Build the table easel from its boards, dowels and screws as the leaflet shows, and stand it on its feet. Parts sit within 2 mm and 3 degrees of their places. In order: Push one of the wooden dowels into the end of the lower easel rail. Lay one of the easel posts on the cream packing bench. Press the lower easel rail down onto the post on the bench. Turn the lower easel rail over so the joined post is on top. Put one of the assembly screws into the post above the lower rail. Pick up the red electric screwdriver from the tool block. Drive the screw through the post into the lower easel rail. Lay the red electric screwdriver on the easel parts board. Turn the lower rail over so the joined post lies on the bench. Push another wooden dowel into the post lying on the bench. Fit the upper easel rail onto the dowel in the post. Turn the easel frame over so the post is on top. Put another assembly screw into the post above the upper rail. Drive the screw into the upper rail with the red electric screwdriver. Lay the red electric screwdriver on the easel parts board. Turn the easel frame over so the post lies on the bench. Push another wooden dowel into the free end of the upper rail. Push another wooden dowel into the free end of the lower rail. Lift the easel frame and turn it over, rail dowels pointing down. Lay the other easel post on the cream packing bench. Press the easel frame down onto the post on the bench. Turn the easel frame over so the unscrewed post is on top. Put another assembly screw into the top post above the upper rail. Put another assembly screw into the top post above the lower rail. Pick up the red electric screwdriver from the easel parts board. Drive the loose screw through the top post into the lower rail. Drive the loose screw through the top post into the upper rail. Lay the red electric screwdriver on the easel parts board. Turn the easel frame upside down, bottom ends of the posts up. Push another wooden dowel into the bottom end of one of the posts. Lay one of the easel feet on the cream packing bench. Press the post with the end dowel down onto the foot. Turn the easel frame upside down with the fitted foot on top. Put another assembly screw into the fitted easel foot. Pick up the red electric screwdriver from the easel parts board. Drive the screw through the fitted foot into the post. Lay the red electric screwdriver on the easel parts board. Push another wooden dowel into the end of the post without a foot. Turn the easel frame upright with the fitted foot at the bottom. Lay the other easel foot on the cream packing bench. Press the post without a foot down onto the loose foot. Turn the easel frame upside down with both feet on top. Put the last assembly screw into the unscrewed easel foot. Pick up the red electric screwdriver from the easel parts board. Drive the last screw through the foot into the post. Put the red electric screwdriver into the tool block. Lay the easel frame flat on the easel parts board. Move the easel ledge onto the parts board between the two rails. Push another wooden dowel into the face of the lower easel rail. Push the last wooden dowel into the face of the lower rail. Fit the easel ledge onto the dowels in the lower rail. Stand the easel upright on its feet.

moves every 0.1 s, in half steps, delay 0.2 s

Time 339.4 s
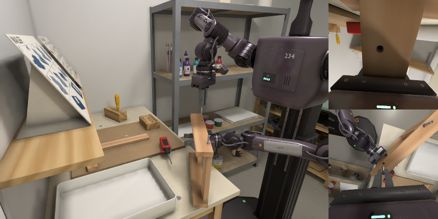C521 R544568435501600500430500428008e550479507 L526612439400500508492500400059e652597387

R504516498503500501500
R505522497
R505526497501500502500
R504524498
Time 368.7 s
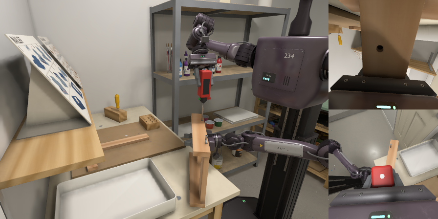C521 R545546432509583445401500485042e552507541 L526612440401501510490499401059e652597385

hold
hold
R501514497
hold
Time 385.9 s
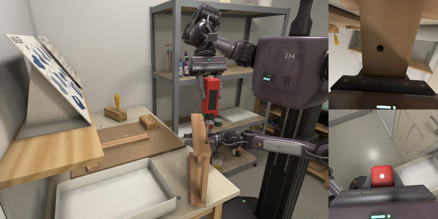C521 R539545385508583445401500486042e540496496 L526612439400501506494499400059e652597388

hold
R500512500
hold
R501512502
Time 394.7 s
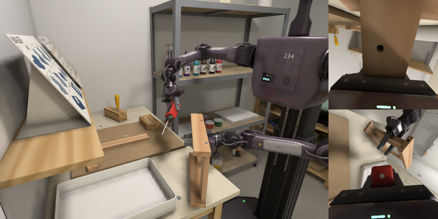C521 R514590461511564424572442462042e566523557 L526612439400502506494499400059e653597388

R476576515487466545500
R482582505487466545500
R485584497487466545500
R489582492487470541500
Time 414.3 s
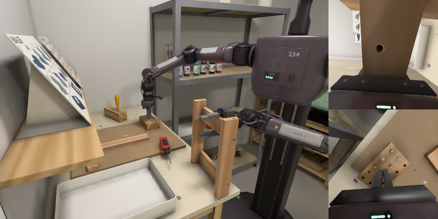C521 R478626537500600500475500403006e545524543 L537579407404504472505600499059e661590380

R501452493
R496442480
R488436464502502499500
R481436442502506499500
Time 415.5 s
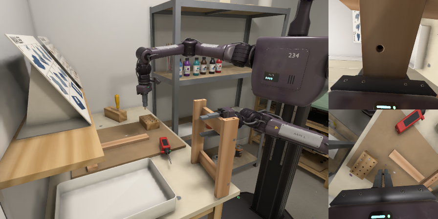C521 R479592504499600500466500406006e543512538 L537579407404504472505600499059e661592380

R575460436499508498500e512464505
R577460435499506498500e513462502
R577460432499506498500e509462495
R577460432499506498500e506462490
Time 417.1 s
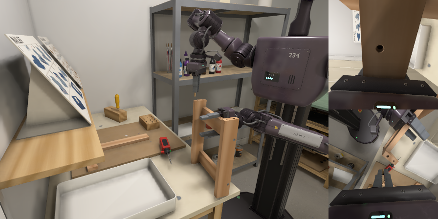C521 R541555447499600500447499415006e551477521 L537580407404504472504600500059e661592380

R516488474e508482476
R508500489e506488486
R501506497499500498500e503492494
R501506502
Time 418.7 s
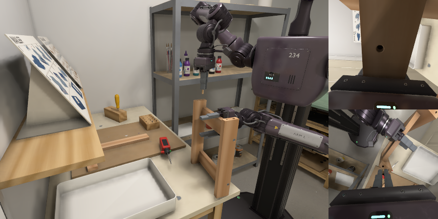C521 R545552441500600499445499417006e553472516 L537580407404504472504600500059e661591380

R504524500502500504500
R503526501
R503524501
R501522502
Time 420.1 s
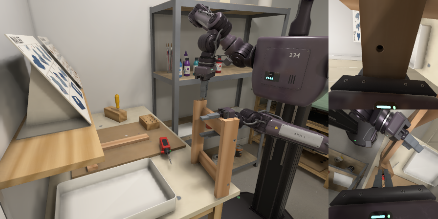C521 R546560440498600500445499417006e550475514 L537580407404504472504600500059e661591380

R502500504
R502494504
R501492502
R501486502
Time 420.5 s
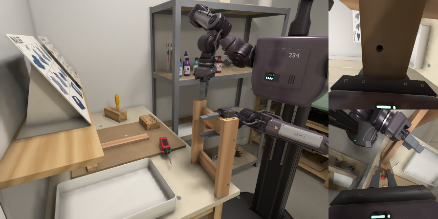C521 R546560441498600500445499417020e550475514 L537580407404504472504600500059e661591380

R501482502e510488497
R501482502
R501486502
R501492502
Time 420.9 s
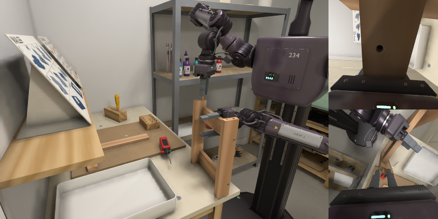C521 R546557441498600500445499417020e551473515 L537580407404504472504600500059e661591380

hold
hold
R501500502500500500480
hold
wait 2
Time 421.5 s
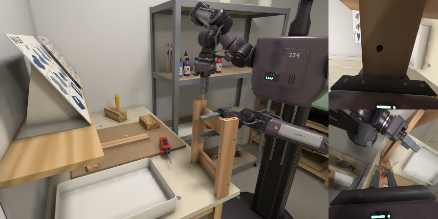C521 R546556441498600500445499417020e552473515 L537580407404504472504600500059e661591381

hold
hold
hold
R501500502
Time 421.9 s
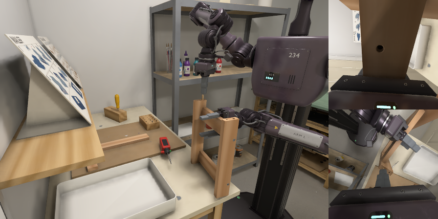C521 R546556441498600500445499417000e552473515 L537580407404504472504600500059e661591381

R501504502
R501508502
R501510502
R501514502
R501516502
R502522504
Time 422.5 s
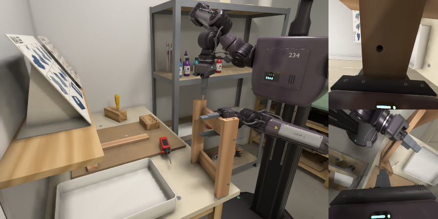C521 R545558440498600500445499417000e551473514 L537580407404504472504600500059e661591380

R500528504
R500532504
R500534504
R500538504
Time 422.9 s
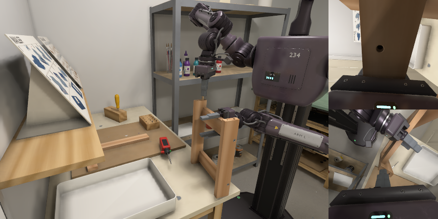C521 R546560440497600499445498417000e550474514 L537580407404504472504600500059e661591380

R500542504
R500542504
R499540507
R499540507
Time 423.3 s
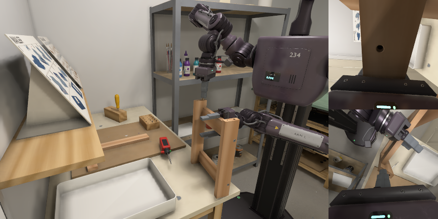C521 R546561440497600499445497417000e549475513 L537580407404504472504600500059e661591380

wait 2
R499536507
R499532507
R499522507
R501510506
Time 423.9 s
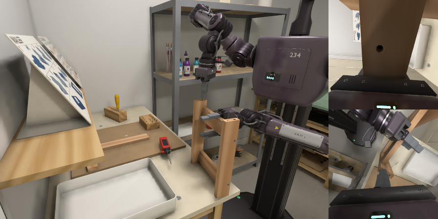C521 R546561440497600499445498417000e549475513 L537580407404504472504600500059e661591380

R501498506
R503488505e508492503
R502484504
R504486503
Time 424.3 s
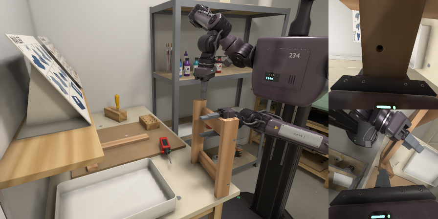C521 R545560440498600500445499417000e550474514 L537580407404504472505600500059e661592380

hold
hold
hold
Le492492484
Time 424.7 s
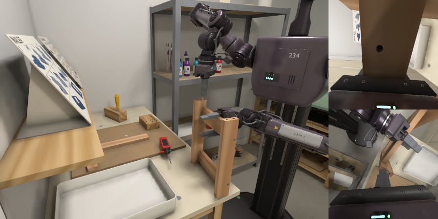C521 R546559441498600500445499417000e551474514 L537580407404504472504600500059e661591380

R501500502 Le472478463
L500508504e456464446
Le438450429
Le447454446
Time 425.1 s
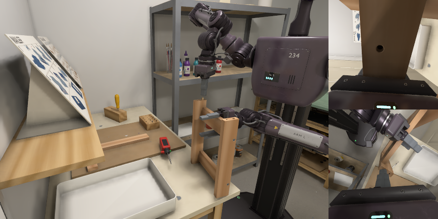C521 R546558441498600500445499417000e551474514 L537579407404504472504600499059e656588375

Le442450449
Le424432441
Le424432441
Le424432441
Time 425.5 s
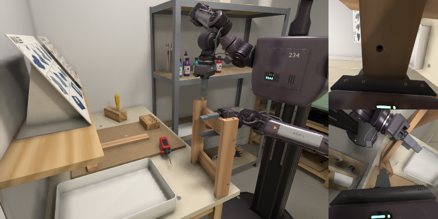C521 R546559441498600500445499417000e551474514 L537580407404504472504600500059e654586373

Le424432441
Le424432441
Le425432440
Le425432440
Le425432440
Le425432440
Le425432440
Le425432440
Le425432440
Le425432440
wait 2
R501492502
R501484502500500500540
R501478502500500500540
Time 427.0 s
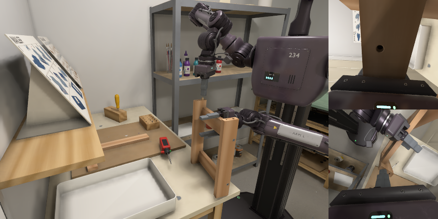C521 R546558441498600500445499417000e551473515 L537580407404504472505600500059e654586373

R501474502500500500540
R501476502500500500540
R501482502500500500540
R501490502500500500539
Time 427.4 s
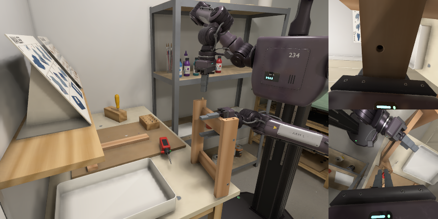C521 R546553441498600500445499417021e553472515 L537580407404504472504600500059e654586373

hold
hold
hold
hold
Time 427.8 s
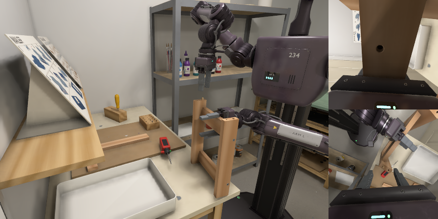C521 R546552441498600500445499417060e553472515 L537580407404504472504600500059e654586373

R501494502e502490495 L502510504e504494498
R501484502e502482495 Le504486500
R501476502e500476496 Le504478503
R501472502e498472496 L500508504e506474503
R501472502e498472496 Le505476504
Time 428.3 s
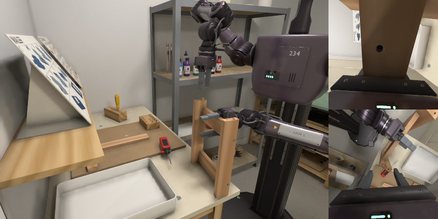C521 R546549440498600500445499417060e553468515 L537580407404504472504600500059e655583373

R501478502e498478496
R501488502 L503506505
hold
L502508504
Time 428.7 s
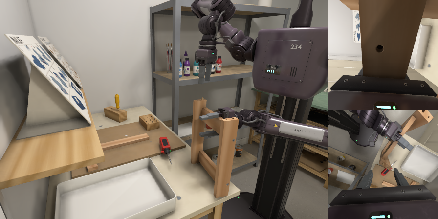C521 R545544441498600500445499417060e553463515 L537580407404504472504600500059e656579374

hold
hold
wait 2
L503508505 B501499501
L505508506 B502498501
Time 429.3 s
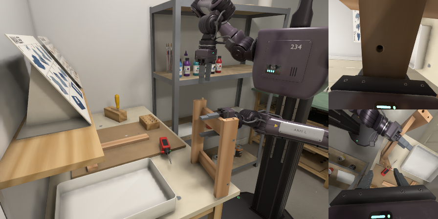C521 R545544441498600500445499417060e553464515 L537580407404504472504600500059e656579374

L508508507 B503497502
L511508508 B504496503
L513508507493500499500 B504495503
L514508506493502499500 B505494503
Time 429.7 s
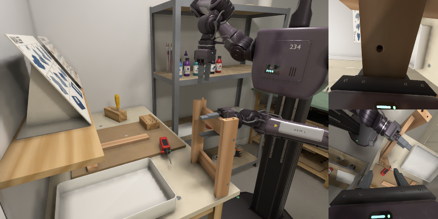C521 R544544440498600500445499416060e551464515 L537580407404504471504600500059e655580374

L518508509 B506493504
L519508510 B507493505
L519508510492502497500 B508492505
L523508509493502499500 B509491505
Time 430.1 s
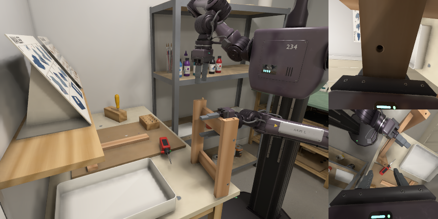C521 R540544440498600500446499416060e547464514 L537580407404504471504600500059e655580374

L523508510493502499500 B509491506
L523508510493502499500 B509490507
L528508510493502499500e515494485 B510489507
L528508510493502499500 B511489507
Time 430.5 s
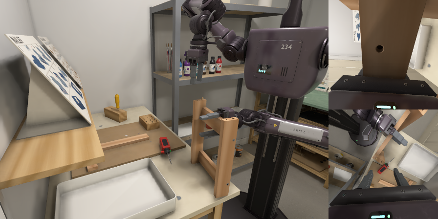C521 R535544438498600500448499415060e540464513 L537580407404504472504600500059e655579374

L526508511492502497500 B511489507
L529508512493502499500 B511488507
L529508512493502499500 B511488507
L529508512493504499500 B511488508
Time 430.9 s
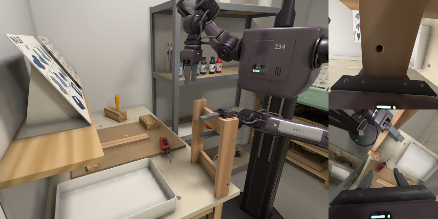C521 R529544437498600500450499413060e532463512 L537580407404504472504600500059e654578373

L529508512 B511488508
L529508512493502499500 B512488508
L529508512493502499500 B512489507
L528508510493502499500 B511489507
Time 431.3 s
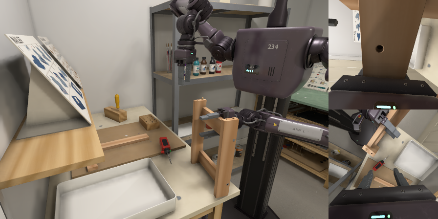C521 R522544435498600500452499412060e524463510 L537580407404504472504600500059e653578373

L528508510493502499500 B510489507
L528508510493502499500 B510489507
L526506511492502497500 B510489507
L526508511492502497500 B510490507
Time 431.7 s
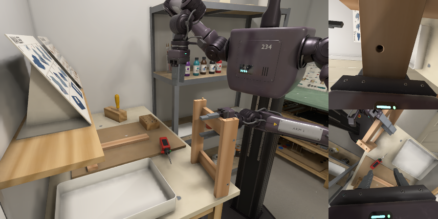C521 R516544433498600500454499411060e516463508 L537580407404504472504600500059e653577373

L523508510493502499500 B509490506
L523508509493502499500e511492487 B508491505
L521508509493502499500 B508492505
L519508510 B507493505
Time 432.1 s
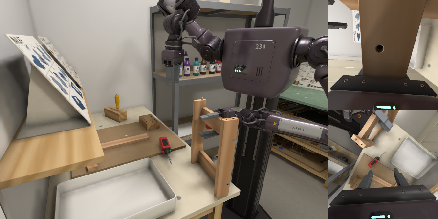C521 R511544432498600500456499410060e509463507 L537580407404504472504600500059e652575372

L518508509 B506493504
L515508508493502499500 B505494504
L512508510 B505495503
L511508508 B504497502
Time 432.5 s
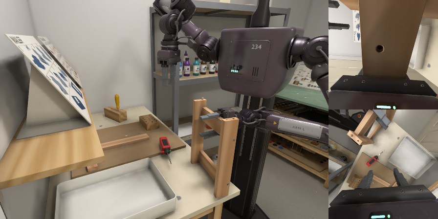C521 R507544431498600500457499410060e505463506 L537580407404504472504600500059e652574372

L508508507 B503497502
L505508506
hold
L503508505
